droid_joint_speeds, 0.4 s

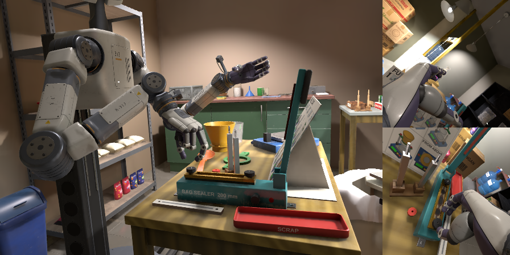R joints 6 40 -18 137 13 -100 54, 428 -263 121, 0 0 -100, 94 -34 0, 34, tips 15 22 124, 24 72 125, 6 72 125, -10 40 66, -21 39 60. L joints 27 19 -16 105 79 -29 44, 607 51 380, 11 -99 12, -96 -14 -22, 96, tips 15 12 123, 21 -106 124, 4 -106 125, -13 -107 122, -28 -104 102. Torso joints 693. Base. Camera 572 -985 317, -19 97 -16, 98 18 -6

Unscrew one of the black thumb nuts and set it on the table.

[0.03, -0.16, -0.10, -0.06, -0.29, -0.22, 0.25, 0.64, 0.000, 0.000, 0.000, 0.000, 0.000, 0.000, 0.000, 0.000, 0.000, 0.000, 0.000, 0.000, 0.000, 0.000, 0.000, 0.00, 0.00, 0.00, 0.00, 0.00, 0.00, 0.00, 0.00, 0.000, 0.000, 0.000, 0.000, 0.000, 0.000, 0.000, 0.000, 0.000, 0.000, 0.000, 0.000, 0.000, 0.000, 0.000, 0.000, 0.000, 0.000, 0.000]
